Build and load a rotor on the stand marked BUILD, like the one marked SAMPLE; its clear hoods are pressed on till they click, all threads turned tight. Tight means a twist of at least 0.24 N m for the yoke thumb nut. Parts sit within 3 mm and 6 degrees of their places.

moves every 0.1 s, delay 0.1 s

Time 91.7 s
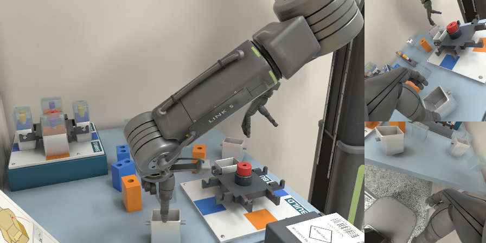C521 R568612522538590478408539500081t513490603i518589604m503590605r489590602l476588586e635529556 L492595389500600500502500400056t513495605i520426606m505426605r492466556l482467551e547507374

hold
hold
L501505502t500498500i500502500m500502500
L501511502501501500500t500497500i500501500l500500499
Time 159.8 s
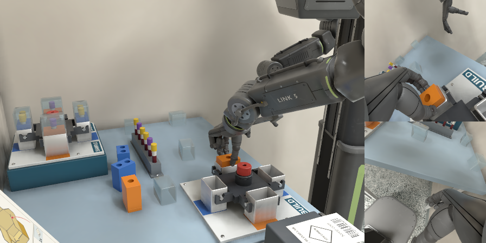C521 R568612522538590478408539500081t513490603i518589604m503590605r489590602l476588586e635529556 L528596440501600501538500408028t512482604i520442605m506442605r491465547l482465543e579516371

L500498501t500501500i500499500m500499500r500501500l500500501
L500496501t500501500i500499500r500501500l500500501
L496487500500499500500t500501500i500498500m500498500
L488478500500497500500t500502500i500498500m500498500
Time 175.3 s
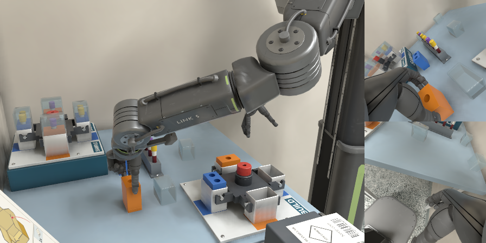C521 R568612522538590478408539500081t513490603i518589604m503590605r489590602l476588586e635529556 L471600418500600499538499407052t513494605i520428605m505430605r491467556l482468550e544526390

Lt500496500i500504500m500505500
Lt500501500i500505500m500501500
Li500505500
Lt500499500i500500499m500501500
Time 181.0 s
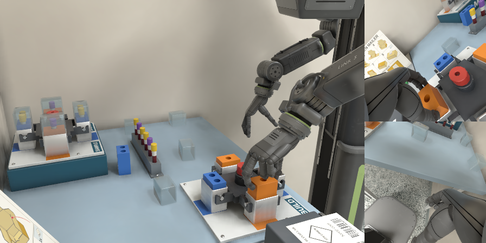C521 R568612522538590478408539500081t513490603i518589604m503590605r489590602l476588586e635529556 L541594405500600500593500536046t513492604i521433605m505434605r492464547l482465543e592500365

L500512501
hold
L500503501
hold
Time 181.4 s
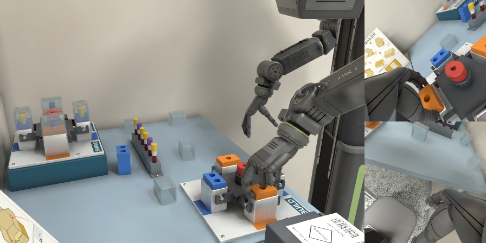C521 R569612522538590478408539500081t513490603i518589604m503590605r489590602l476588586e635529556 L541597405500600500593500536046t513492604i521433605m505434605r492464547l482465543e594503366

hold
hold
hold
L500500501t501483498i499507499m500509498
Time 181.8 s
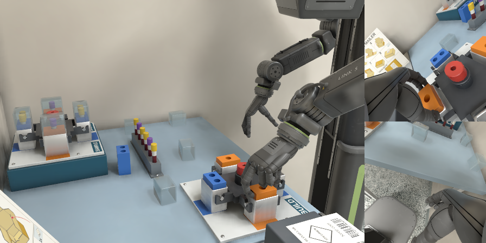C521 R569612522538590478408539500081t513490603i518589604m503590605r489590602l476588586e635529556 L541597405499600500593501536046t513492604i520433605m505434605r492464547l482465543e594503366

Lt500493500i500503500m500504500
L500499501t500501500i500499500m500499500
L499497501t500501500
L497486502t500501500i500498500m500498500
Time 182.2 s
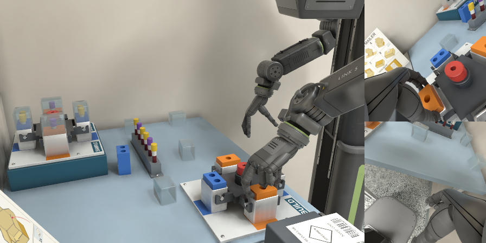C521 R569612522538590478408539500081t513490603i518589604m503590605r489590602l476588586e635529556 L541597405500600500593500537049t513494604i521432605m505432605r492464547l482465543e594503366

L493475505t500502500i500498500m500498500
L480470514500501500500t500504500i500495500m500495500
L464472524500502500500t500506500i500491500m500491500r500502502l500501501
L452481533500503500500t500504500r500502505l501502505
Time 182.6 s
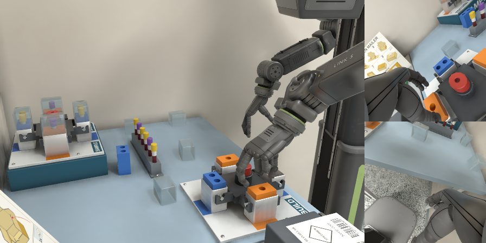C521 R569612522538590478408539500081t513490603i518589604m503590605r489590602l476588586e635529556 L536588408500600500593500536058t513498604i521427605m505427606r492465547l482465543e590500365

L446490537500503500500t499502500r500501504l500501503
L443496539500503500500i499499500r500500503l501502503
L442499540500503500500r500500502l501501502
L441500541500503500500l501501502e468556537
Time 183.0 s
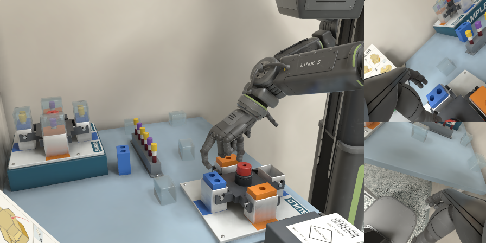C521 R569612522538590478408539500081t513490603i518589604m503590605r489590602l476588586e635529556 L518586420500600499594500533065t513500604i520422605m505423605r492466552l482468547e587519373

L441501542501503500500r500500502
L441501541501503501500l500500501
L442502540501503501500r500500502l500500501
L442501540500503501500l500500501
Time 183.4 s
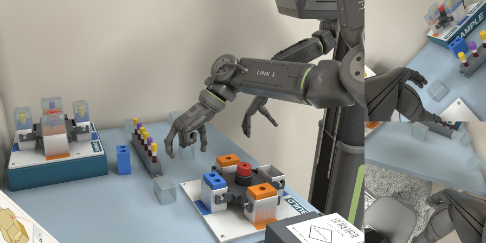C521 R568612522538590478408539500081t513490603i518589604m503590605r489590602l476588586e635529556 L498587433500600500595500530064t512500604i520423605m505423605r492466554l482468549e574535387

L443502540500503500500
L443502539500503500500e451516543
L443502539l500499501e451510543
L443503538500502501500
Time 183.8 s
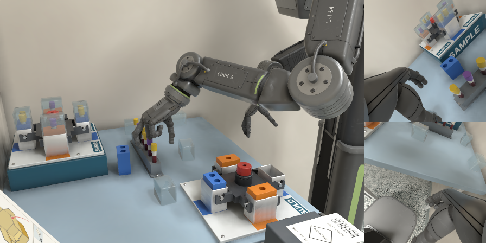C521 R568612522538590478408539500081t513490603i518589604m503590605r489590602l476588586e635529556 L479588447501600500596499527064t512500604i520423605m505423605r492466555l482468549e558541402

L446505536500502501500
L455509531500502501500
L466512523501502501500
L479513514
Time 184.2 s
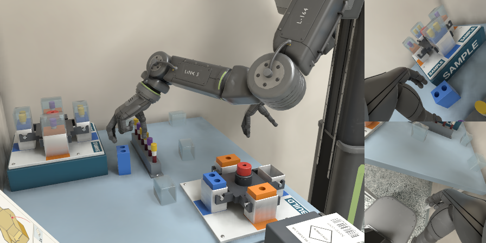C521 R568612522538590478408539500081t513490603i518589604m503590605r489590602l476588586e635529556 L462590458501600500597500524064t512500604i520423605m505423605r492466555l482467550e544541416

L490512506
L497508501
hold
L501502499
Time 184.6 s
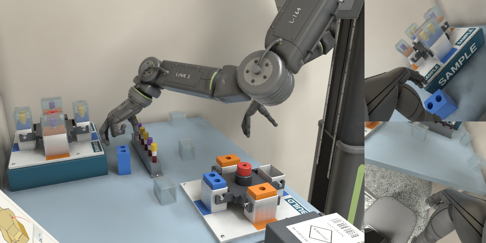C521 R568612522538590478408539500081t513490603i518589604m503590605r489590602l476588586e635529556 L460593459500600500597500523064t512500604i520423605m505423605r492466555l482467550e543541418

hold
hold
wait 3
L502499499
hold
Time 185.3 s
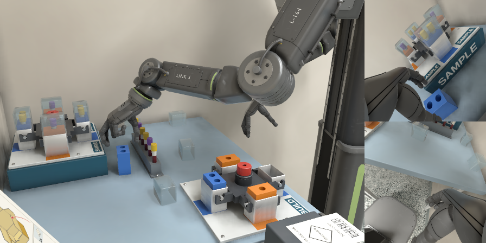C521 R568612522538590478408539500081t513490603i518589604m503590605r489590602l476588586e635529556 L460593459500600500597500524064t512500604i520423605m505423605r492466555l482467550e543542418

hold
hold
L501500500t500497500i500503500m500503500
L501501499t500494500i500505500m500505500
Lm500505500
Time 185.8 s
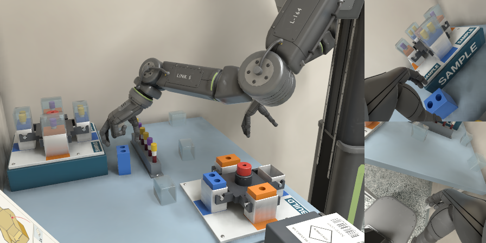C521 R568612522538590478408539500081t513490603i518589604m503590605r489590602l476588586e635529556 L460593459500600500597500524062t513498604i520424605m505424605r492466555l482467550e543542418

L501502499t500495500i500505500m500505500
Lt500495500i500505500m500505500
L500502500t500498500i500501500m500501500
L500501500499501500500t500491500i500503500m500504499r500500499l500500499
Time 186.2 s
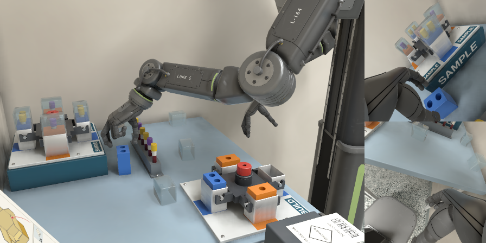C521 R568612522538590478408539500081t513490603i518589604m503590605r489590602l476588586e635529556 L460594459500600500597500524049t513492604i520430605m505430605r492466555l482467550e543542418

L500501500t500499500i500501500m500501500r499500500l500501500
L501501500t500493500i500504500m500504500r500500499l500500499
L501501500t500502500i500501500m500499500r500500501l500500501
L501502500m500499500
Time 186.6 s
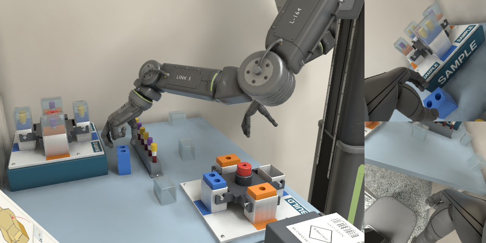C521 R568612522538590478408539500081t513490603i518589604m503590605r489590602l476588586e635529556 L460595459500600499597500523041t513487604i520433605m505433605r492466555l482467550e543542418

L501503500i500499500m500499500
L501508500
L501512500
L501514500
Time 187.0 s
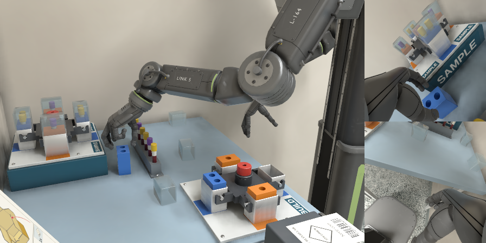C521 R568612522538590478408539500081t513490603i518589604m503590605r489590602l476588586e635529556 L460596459500600500597500523045t513489604i520432605m505432605r492466556l482467551e543542419

L501512500
hold
hold
hold
